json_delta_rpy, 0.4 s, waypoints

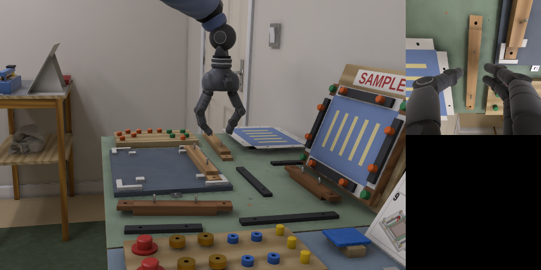R 814 357 68, -1 -1 -100, -99 -17 1, 43, tips 0 -33 176, 15 32 178, -15 32 178. Base. Camera 732 -896 339, 3 97 -23, 100 -2 3

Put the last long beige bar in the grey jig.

{"arm": {"position": {"x": 0.7, "y": -0.1, "z": -44.7}, "rotation": {"roll": 0.0, "pitch": -0.1, "yaw": 0.0}, "thumb": {"thumb_x": 0.0, "thumb_y": -0.4, "thumb_z": 0.0}, "index": {"index_x": 0.0, "index_y": 0.1, "index_z": -0.1}, "middle": {"middle_x": 0.0, "middle_y": 0.1, "middle_z": -0.1}}}
